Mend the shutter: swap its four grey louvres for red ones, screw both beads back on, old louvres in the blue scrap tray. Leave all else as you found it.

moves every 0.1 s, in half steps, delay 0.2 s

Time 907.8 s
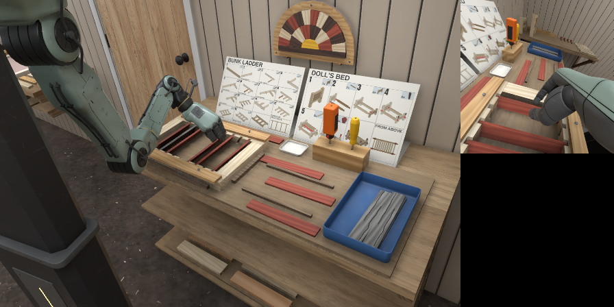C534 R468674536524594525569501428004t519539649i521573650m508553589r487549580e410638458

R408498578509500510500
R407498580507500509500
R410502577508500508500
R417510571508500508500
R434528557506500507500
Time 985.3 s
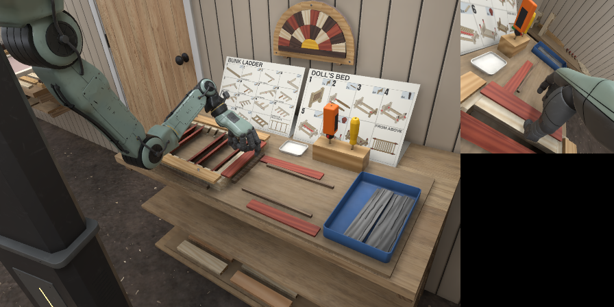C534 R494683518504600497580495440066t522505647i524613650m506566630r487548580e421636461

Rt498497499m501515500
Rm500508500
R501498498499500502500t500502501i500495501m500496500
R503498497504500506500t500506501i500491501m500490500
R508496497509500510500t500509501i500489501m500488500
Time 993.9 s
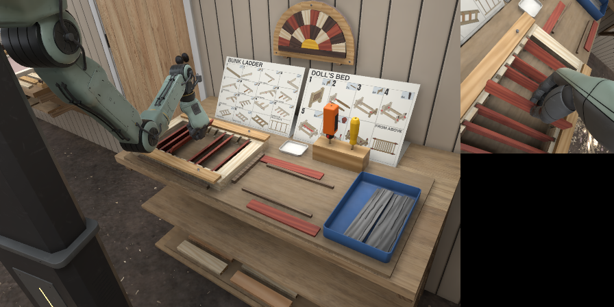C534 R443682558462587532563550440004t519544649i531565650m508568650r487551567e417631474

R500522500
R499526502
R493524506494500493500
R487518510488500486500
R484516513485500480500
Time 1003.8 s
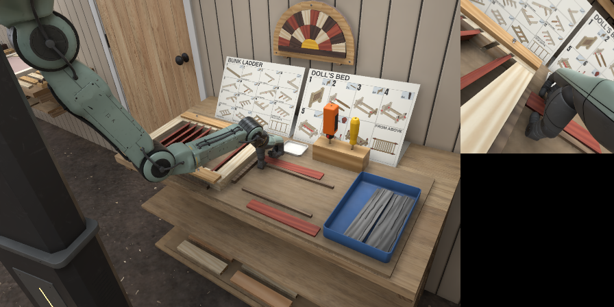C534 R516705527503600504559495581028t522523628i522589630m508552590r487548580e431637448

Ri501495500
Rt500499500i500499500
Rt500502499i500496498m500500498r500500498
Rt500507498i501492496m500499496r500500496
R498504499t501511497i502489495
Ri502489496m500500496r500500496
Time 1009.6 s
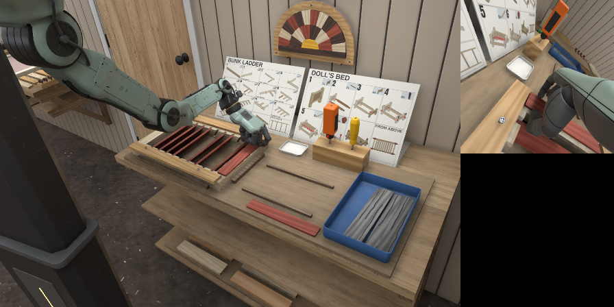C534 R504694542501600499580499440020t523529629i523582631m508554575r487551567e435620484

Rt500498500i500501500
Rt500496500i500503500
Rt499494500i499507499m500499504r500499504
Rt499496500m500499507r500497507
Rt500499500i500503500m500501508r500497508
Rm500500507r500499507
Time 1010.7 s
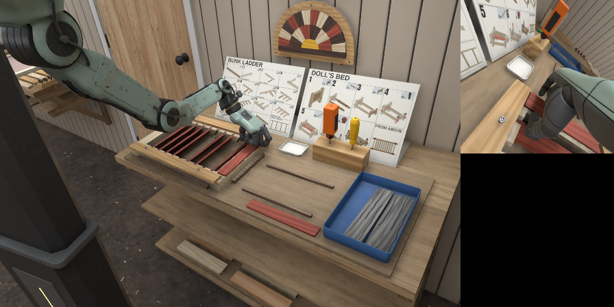C534 R504694542501600499580499440029t522523629i522590630m508553588r487548579e434620484

R493488491
R485480480
R469486461498500499500
R455496443
R448502434499500497500
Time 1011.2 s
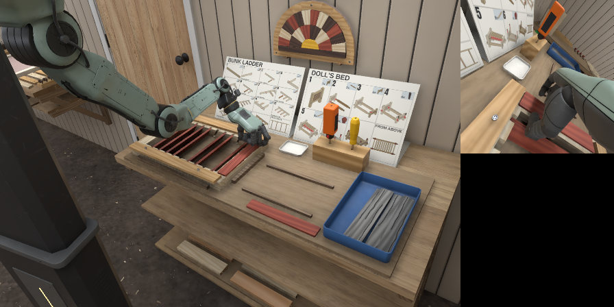C534 R502691538501600499580499440029t522523629i522590630m508552589r487548579e432623481

R448502434497500497500
R461510448
R478518471
R494516484
R506508492
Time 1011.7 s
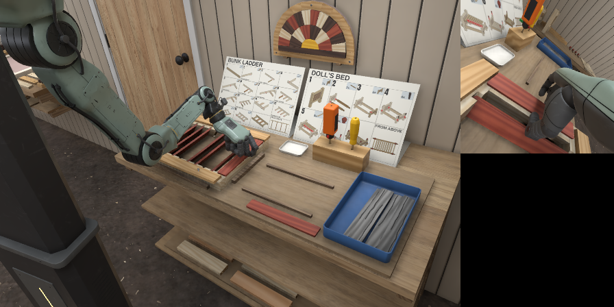C534 R490692523503600498580496440029t522523629i522590630m508552589r487548579e421635464

R509500493
R510498491
R510500491
R509500493
R509500493
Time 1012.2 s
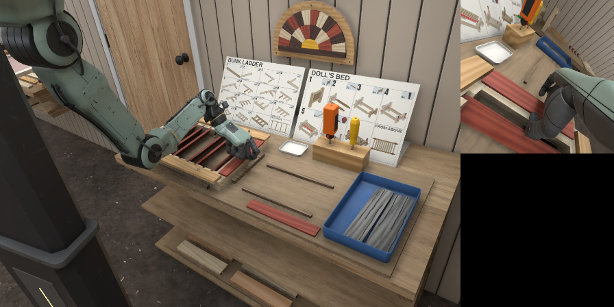C534 R492694520503600498580496440029t522523629i522590630m508552589r487548579e421636461

R509498493
R506478496
R501458498
R498450499
R498454499
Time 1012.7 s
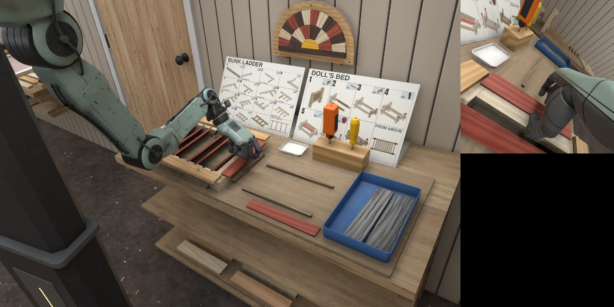C534 R494690519503600498580496440029t522523629i522590630m508552589r487548579e421636461

R499472502
R501490503
hold
hold
hold
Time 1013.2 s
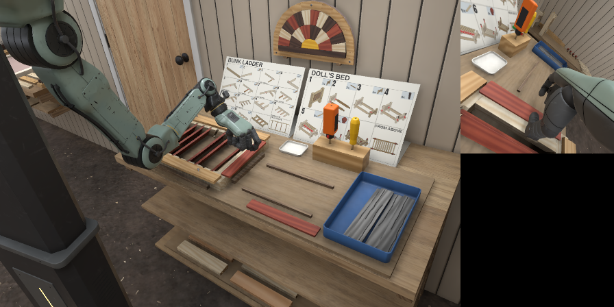C534 R493682519503600498580496440029t522523629i522590630m508552589r487548579e421636461

Rt500498503i500503505m500500504
Rt500490513i501513515m499505524
Rt499477519i502526518m498523547
Rt498469514i507527512m498557552
Rt500475505i507519503m501560533
Rt498487499i506507499m503547511
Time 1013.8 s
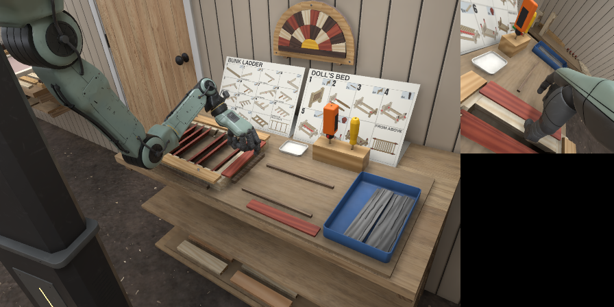C534 R494682519503600498580496440064t522506646i523612649m506565628r487548579e422636461

Ri503502499m502523501
hold
R501500498t499502501i500497501m500498500
R503498497504500506500t500505501i500493501m500492500
R507496494509500510500t500508501i500490501m500489500
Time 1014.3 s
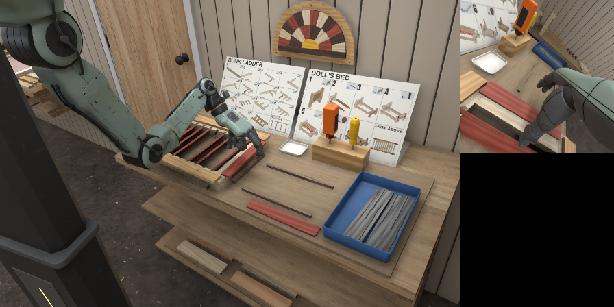C534 R494682519503600498580496440115t520487648i531625649m508625650r487548579e422636461

R509496495510500513500t500510501i500489500m500489500
R509496495510500513500t500509501i500490500m500489500
R509496495510502513500t500506500i500490500m500489500
R507496494512502514500t500504499i500490500m500489500
R507496494512500514500t500503498i500489500m500489500
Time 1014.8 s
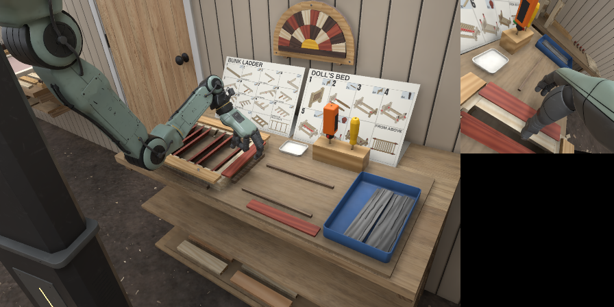C534 R495681518493600505580509440089t520500651i531608650m508608650r487548579e424636460

R508496492510500513500t500506499i500489500m500489500
R509494493510500513500t500509500i500489500m500489500
R509496495510500513500t500510500i500489500m500490500
R509498495510500513500t500511500i500489500m500490500
R509496495510500513500t500511500i500490500m500489500
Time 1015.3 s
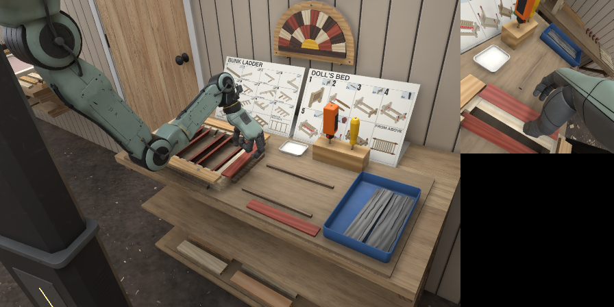C534 R497680517480597515577525442062t520509649i531591650m508590650r487548579e427636458

R508496492510500513500t500511500m500494500
R508496492512500514500t500511500i500494500m500495500
R509498495512500514500t500511500i500496500m500496500
R509498495510502513500t500511500
R506498496510502513500t500502499i500497499m500497499
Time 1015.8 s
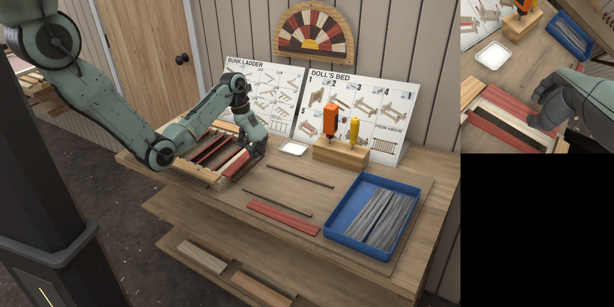C534 R498679515467591525573541445033t520526649i531578650m508578650r487548579e432635457

R506500496510500513500t500508498i499495498m500495498r500500498
R507500494510500513500t500502500i500500499m500501500r500500501
R507500494512500514500t500503501i500502501m500502501r500500501
R509504495513500516500t499500500i500501501m500501500r500500501
R509508495515500520500t500509497i499495499m500495498r500501497
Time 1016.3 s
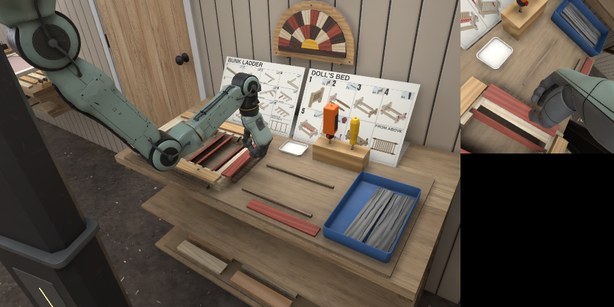C534 R500679515457584534566555449019t520536648i530574649m508574649r487548579e436634455

R509514495518500523500t500501500i500501500m500501500r500501500
R504522495518500525500i501502500r500500501
R503524499515500520500i501503501
R500522500512500514500
R497522501509500510500
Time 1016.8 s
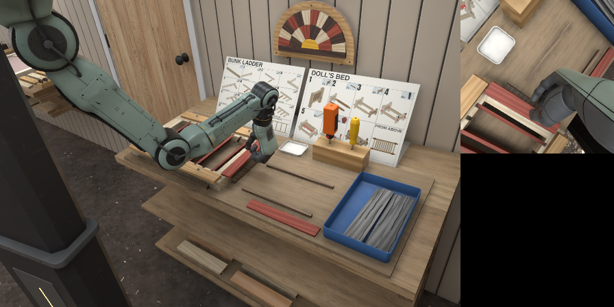C534 R501682514440566545552575459019t520537648i531575650m508575649r487549580e443632453

R497522501509500510500
R497524501509498510500
R499524502509498510500
R499524502509500510500
R497522501507500509500
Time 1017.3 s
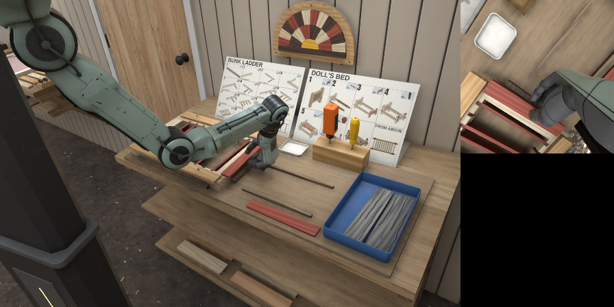C534 R500688515433555550544584467020t520537649i531575650m508576650r487549580e446630452

R497514501504500506500
hold
hold
R490500509
R481498520t500501500i500499500m500499500
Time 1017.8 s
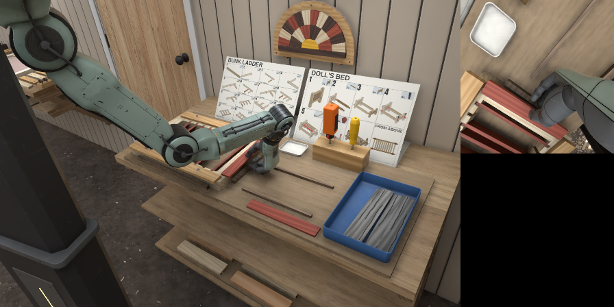C534 R500692515430548552538588471020t520537649i531575650m508576650r487549580e449629451

R482494521t500503500i500498500r500500499
R487492514500498500500t500506499i499497499m500498499r500500497
R493494506t500502500i500497500m500498500r500499500
Rt500504500i500495500m500496500r500500501
hold
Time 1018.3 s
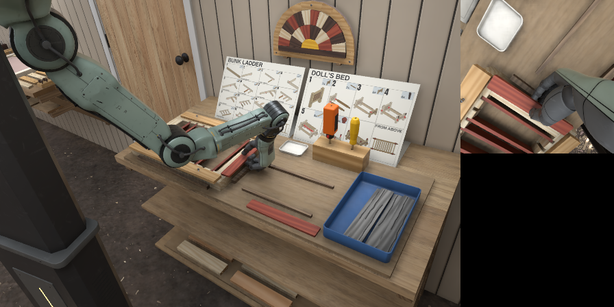C534 R496690519430549552539587471015t520541648i531575650m508575649r487549578e447630452

Rt500503500i500493499m500495500
Rt500503500i500492499m500494500
Rt500503500i499492499
Rt500503500i499497499m500493499
Rt500499500m500492499
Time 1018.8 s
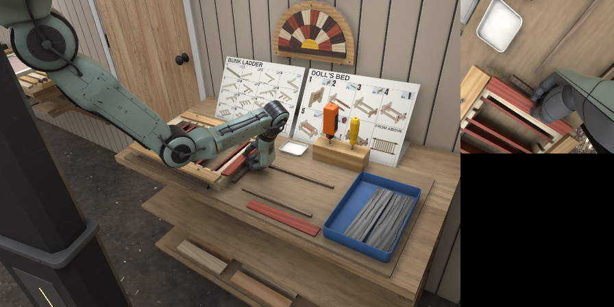C534 R497690518430549552539587471008t520544649i532570651m508572651r487548580e447630452

Rm500491498
Rm500490498
R493500506502500501500t500504499i499498499m499494497
Rt501509498i499496499m499493496r500500497
Rt501510498m499492496r500500496
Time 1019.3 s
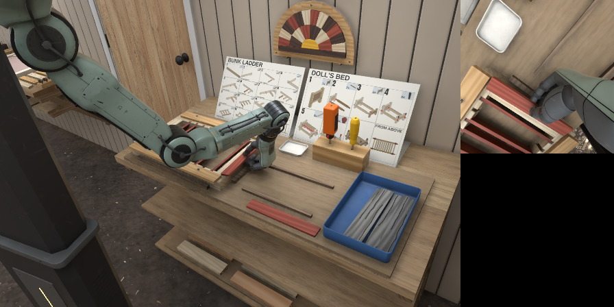C534 R497690518430549551539587471008t520543649i531568650m509571653r487548580e447630452

R491496505t501508498i499495499
R495478502t500506498i499493498r500500497
R494460504500500500500r500500497
R480458515496500494500t501507498r500500497
R461466529490500487500m500496498r500501497
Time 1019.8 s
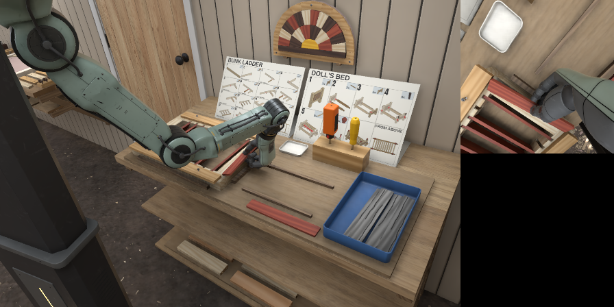C534 R497687519430549552539587471004t519545649i531568650m508568651r487549575e447630452

R438474547483500479500r500501497
R420482559479502473500
R413488565480502472500r500501497
R416488564479500473500
R418488563479500473500
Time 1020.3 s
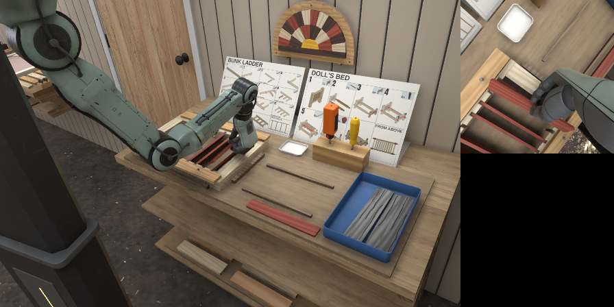C534 R482680530442568544554573459004t520544649i531567650m509568650r487550570e435634456

R418488563479502473500m499497499r500502499
R422494560482502477500
R432500551487500484500
R445506542491500490500
R457512534
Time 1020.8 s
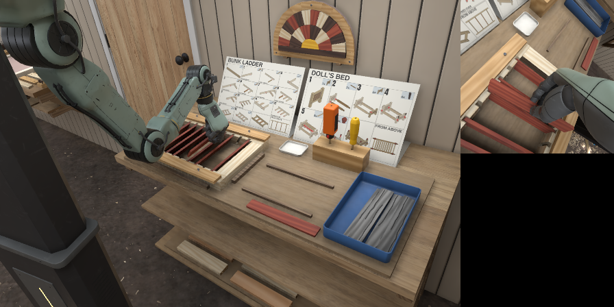C534 R460679546462588530569548446004t519544649i531567650m508568651r487552568e422634466

R470512524
hold
R497500501
hold
hold
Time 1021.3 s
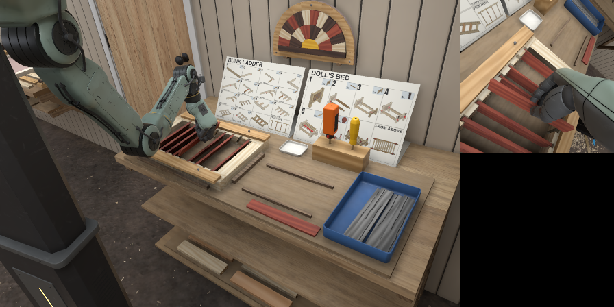C534 R452681552465590527571544445004t519544649i531567650m508568651r487552568e418633471

R503494499507504505500
R503490499510508507500
R501498498508506506500
R501510498505504504500
Rt500509497m500497499
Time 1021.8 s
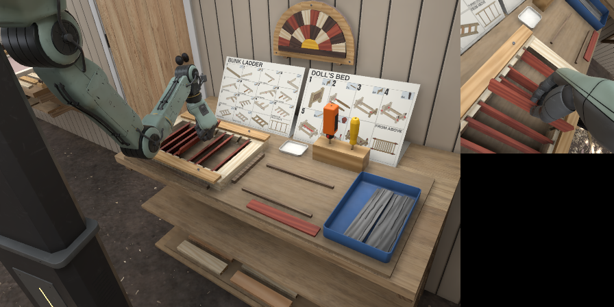C534 R452680552463587533567549445004t519544649i531567650m508568651r487552568e418633469

R500502500502500501500
hold
R500500500
hold
R500506500496502498500
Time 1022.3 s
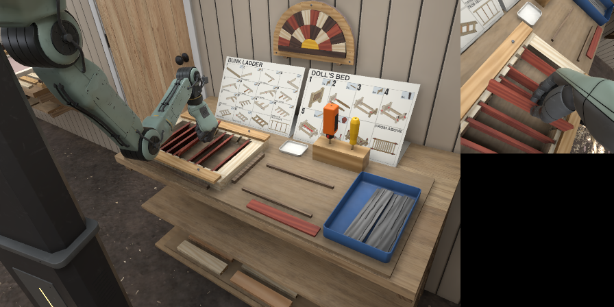C534 R452681552462586535566552445004t519545649i531567650m508568651r487552568e418634468

R500514500494502499500
R499522502496502500500
R499526502498502499500
R493524506495500491500
R487518510489500484500
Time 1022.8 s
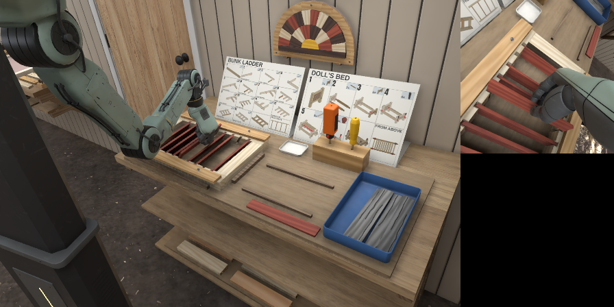C534 R452685552463587533565550442004t519545649i531567650m508568651r487552568e419633469

R484516513485500480500
R484518513482500477500
R486516512480500476500
R487516510482500477500
R488516508482500475500
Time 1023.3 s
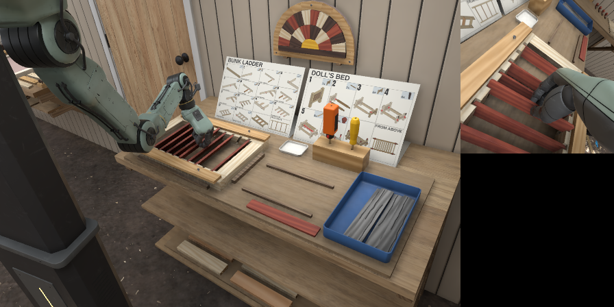C534 R449690555478595521572530437004t519545649i531567650m508568651r487552568e415631475

R491516507482500477500
R494510504488500486500
hold
hold
hold
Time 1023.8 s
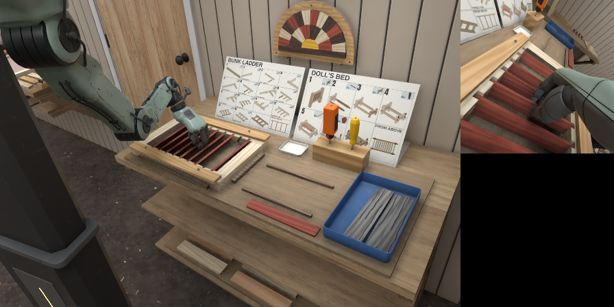C534 R447693557496600507575508435005t519545648i531568651m508569652r487552568e410626484

R500500500
hold
hold
hold
Rt501506498i499495498m500497498
R503502497t500502500i500499500m500499500
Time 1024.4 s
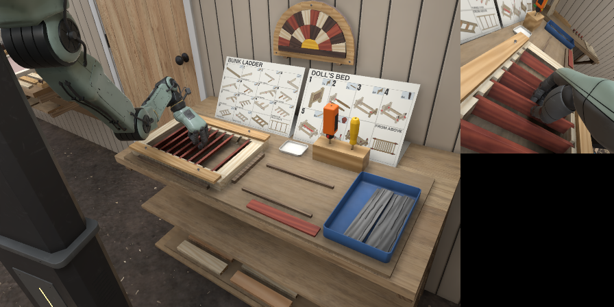C534 R447693557495600508575508435005t519545648i531568651m508569652r487552568e410626484

R504502495t500499500i500501500m500501500
hold
Ri500501500m500501500
Rt500500499i500501500m500502500
Rt500498500i500504500m500505500
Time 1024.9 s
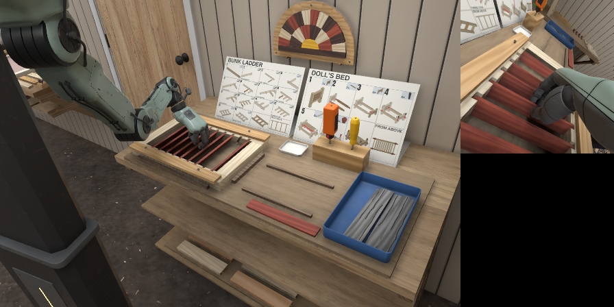C534 R447693556495600508575509435008t519542649i531570651m508569651r487552568e410626484

Rt500496500i500505500m500508500r500498504
Rt501495500i500503499m500508499r500499506
Rt501497500r500499506
Rt501500500r500499506
Rt500502500i500499500m500508502r500498505
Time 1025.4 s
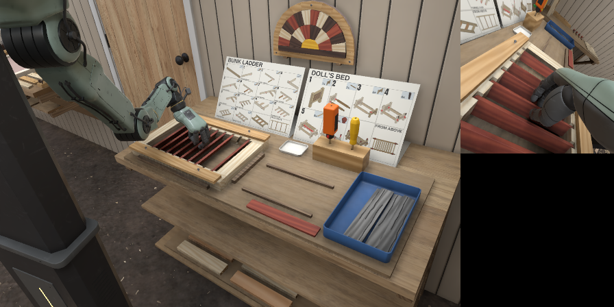C534 R447693556496600508575508435015t519538648i531574650m508570648r487551572e410626484

R504500495r500498504
R507492494t500501500m500508503r500499503
R511480490t500498500i500503500m500512503
R514468487505496498500m500511503
R514458488511492496500m500501500
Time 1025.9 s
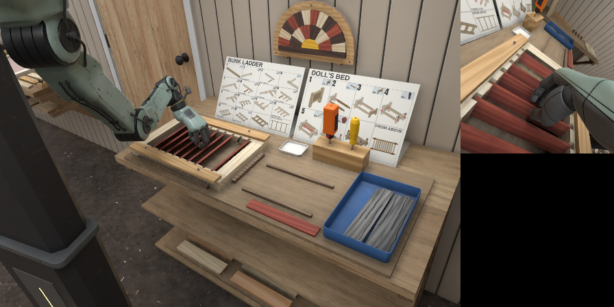C534 R448692556496600507575508435016t519539649i531573650m508575649r487548579e410626484

R513450486514490493500m500495499
R510452487512490492500m500494499
R506472492507494494500
R503492499
hold
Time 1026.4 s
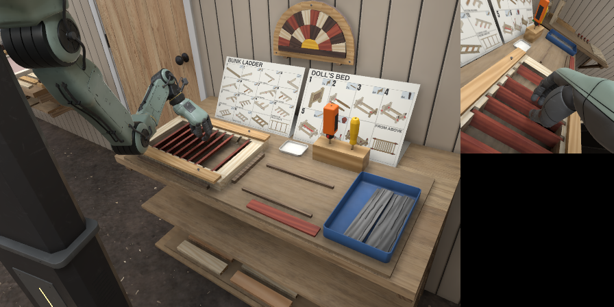C534 R451680552500599517580510441020t519537648i531576650m508577650r487548580e410632474

hold
hold
hold
Rt500498501i499503501m500499499
Rt500486503i498516504m499488490
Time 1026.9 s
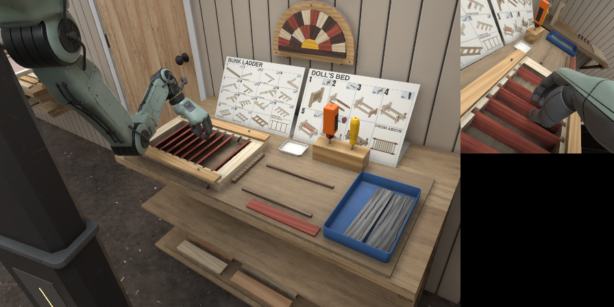C534 R451680553500599517581510442020t519537648i531576650m508576650r487548580e410633473

Rt500469503i497532503m499478470
Rt500459499i494539498m500479453
Rt500465496i491531495m501490459
Rm501499473
Ri495507498
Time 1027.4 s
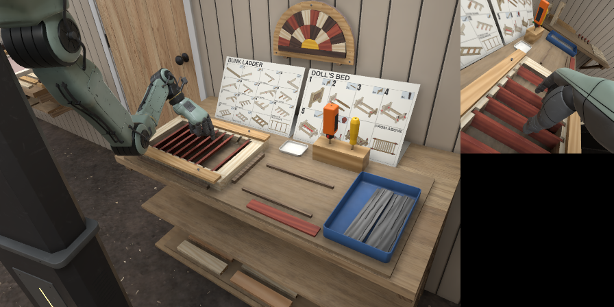C534 R451680553500599517581510442063t519501651i526614652m507552608r487548580e410633473

Rm500501494
Rt500502501i499500500m500500498
R511500481500492500500t501507501i500497501
R529500454498480499500t501511501i500494501
R545498426497468497500t500511500i500491501
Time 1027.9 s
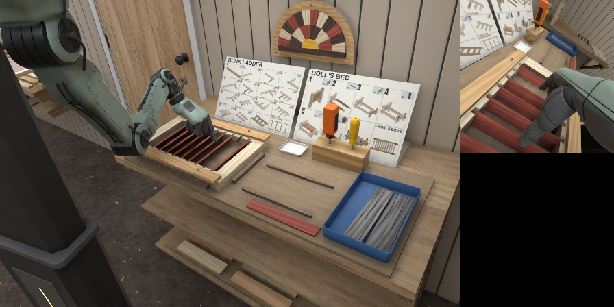C534 R452680552500599517581510442081t519488648i519624649m508553590r487548580e410633473

R558496405497460497500i500490500
R563498394497456497500t500506500i500491500
R563500394495456496500i500490500
R562500396496456494500t500502498i500494500
R560498402496458494500t500502500i500496500
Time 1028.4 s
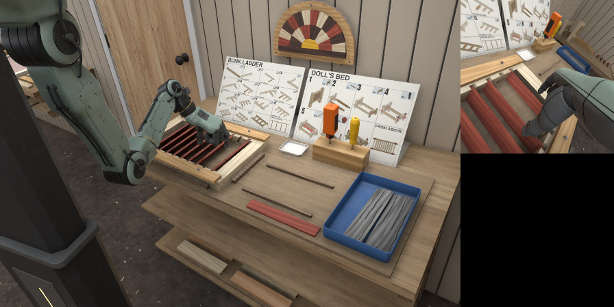C534 R466679529496599514596507474059t520503650i520610650m508552590r487548580e409641449

R555498408496462494500i500499500
R550500415498466495500t500505500i500495500m500500499r500500499
R547500420497466497500t500501500i500499500m501500500r500499500
R546498424495468496500t500503500m500500501r500499500
R544498428496470494500t500501500m500500501r500500501
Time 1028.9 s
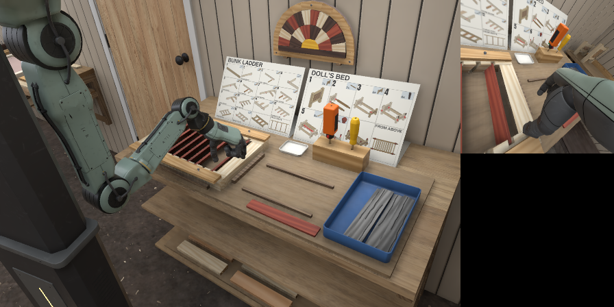C534 R482679503496599509599503511051t520507649i520602650m508552589r487548579e402644427

R544500428497470497500r500501500
R544500428497470497500
R544498428495470496500
R544500428495468496500
R545500426497468497500
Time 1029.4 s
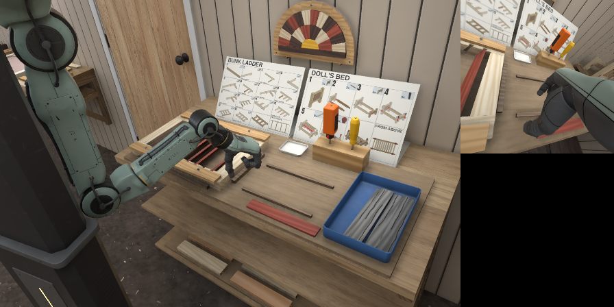C534 R494679482496600506592501540050t520508649i520603650m508552590r487549580e397644424

R546498424497468497500
R547500420495466496500
R549508417495466496500
R548520418494468498500
R539538436496476498500
